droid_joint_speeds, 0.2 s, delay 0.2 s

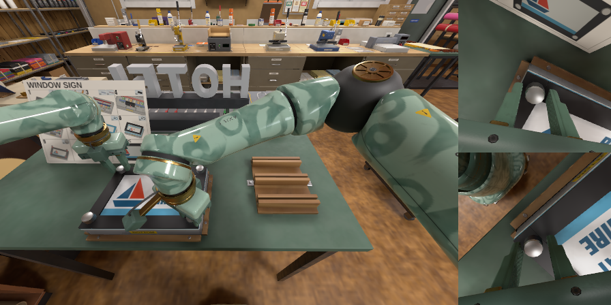R joints 114 -6 -103 102 -106 88 -71, 343 98 71, 1 0 -100, 49 87 1, 34. L joints 110 62 -103 101 123 -101 82, 502 357 72, 1 1 -100, 22 -98 -1, 34. Torso joints 264. Base. Head 0 44. Camera 180 1 452, 72 0 -70, 0 -100 0

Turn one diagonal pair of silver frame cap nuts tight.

[0.07, -0.02, -0.06, -0.01, 0.11, -0.10, -1.27, 0.84, 0.10, -0.02, -0.14, -0.01, 0.03, 0.04, 1.25, 0.84, 0.000, 0.000, 0.000, 0.00, 0.00, 0.00]
